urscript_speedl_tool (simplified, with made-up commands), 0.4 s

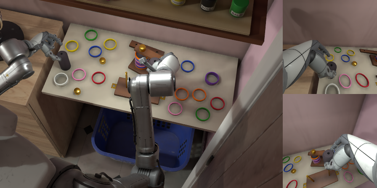R 74 1052 656, -39 82 42, 74 1 67, 26, tips 14 21 134, 16 77 135, 7 48 68, -11 47 60. L -312 1163 786, 57 82 3, 7 -1 -100, 38, tips 12 -13 134, 16 -88 135, 6 -47 80, -11 -43 71. Base. Camera 1287, 2 89 45, 100 -2 0

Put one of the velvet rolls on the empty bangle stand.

right: speedl(in_tool([-0.001, -0.016, 0.005, 0.01, 0.00, -0.02]), a=5)
right: rq_move(229)
right: set_thumb([0.000, 0.000, 0.000])
right: set_index([0.000, 0.000, 0.000])
right: set_middle([0.000, 0.000, 0.000])
right: set_ring([0.000, 0.000, 0.000])
left: speedl(in_tool([0.001, 0.001, 0.000, 0.00, 0.00, 0.00]), a=5)
left: rq_move(162)
left: set_thumb([0.000, 0.000, 0.000])
left: set_index([0.000, 0.000, 0.000])
left: set_middle([0.000, 0.000, 0.000])
left: set_ring([0.000, 0.000, 0.000])
set_base([0.000, 0.000, 0.000])
